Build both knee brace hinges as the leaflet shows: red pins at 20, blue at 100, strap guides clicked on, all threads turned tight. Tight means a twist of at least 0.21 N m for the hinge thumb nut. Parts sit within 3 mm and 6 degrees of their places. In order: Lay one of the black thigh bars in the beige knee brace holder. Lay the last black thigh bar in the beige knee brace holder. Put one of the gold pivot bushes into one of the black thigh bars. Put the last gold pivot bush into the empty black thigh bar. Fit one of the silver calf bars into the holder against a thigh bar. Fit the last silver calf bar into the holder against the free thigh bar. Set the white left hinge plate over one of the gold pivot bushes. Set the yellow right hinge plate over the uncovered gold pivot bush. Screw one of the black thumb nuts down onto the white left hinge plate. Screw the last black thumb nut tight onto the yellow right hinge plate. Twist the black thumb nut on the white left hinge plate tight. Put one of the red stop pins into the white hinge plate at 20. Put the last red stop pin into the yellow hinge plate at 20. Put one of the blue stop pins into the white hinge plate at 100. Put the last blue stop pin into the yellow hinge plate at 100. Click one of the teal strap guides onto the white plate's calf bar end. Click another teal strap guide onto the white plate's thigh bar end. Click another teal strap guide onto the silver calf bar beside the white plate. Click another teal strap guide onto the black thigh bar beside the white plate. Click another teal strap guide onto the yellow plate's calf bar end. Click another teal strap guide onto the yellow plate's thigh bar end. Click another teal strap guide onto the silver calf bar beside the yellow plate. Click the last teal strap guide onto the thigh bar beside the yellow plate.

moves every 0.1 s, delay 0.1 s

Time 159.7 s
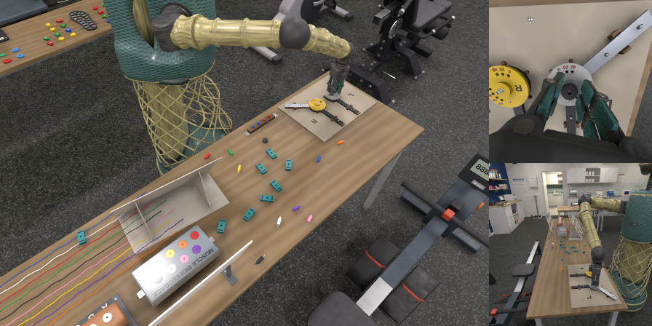C553 R620792594500600500588500547033e546670525

R500500500500448500500e499513491
R500499501500448500500
R499500500500448500500e498512490
R499500500500448500500
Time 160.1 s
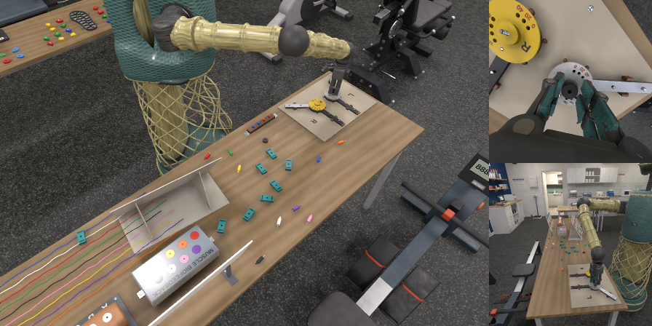C553 R620792594500600500529500596033e545675521

R500500500501448500500e498516489
R501500501500449500500e497528485
R500501500500458500488e496527485
R500500499500476500500
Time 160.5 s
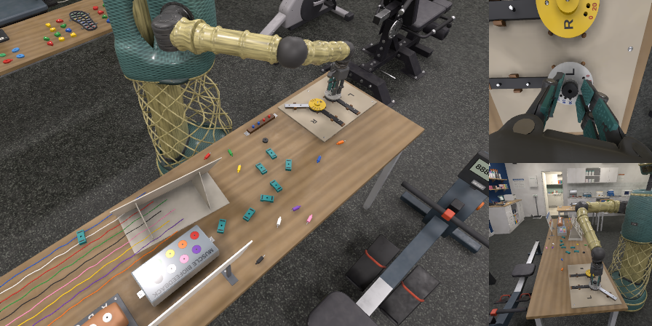C553 R620792594500600500454500589033e544683516

R500499501500500500500e501492504
R500500501500527500500e503476513
R500500501500545500500
R499500500500552500495
